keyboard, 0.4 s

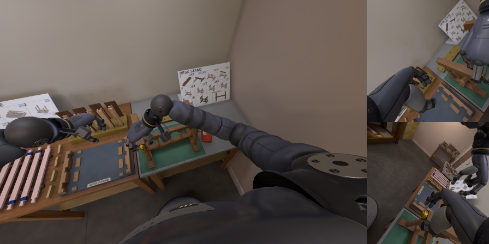R -170 516 242, -4 100 0, -94 -4 -35, 42, tips 15 19 125, 24 75 125, 6 75 125, -10 41 65, -22 39 59. L -335 459 267, 0 100 2, -5 2 -100, 38, tips 15 -20 124, 24 -73 125, 7 -73 125, -10 -40 66, -21 -39 59. Base. Head -18 55. Camera 809, 0 82 57, 100 0 0

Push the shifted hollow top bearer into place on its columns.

R> a27 f1 w32 q2 z2 L> a1 x1
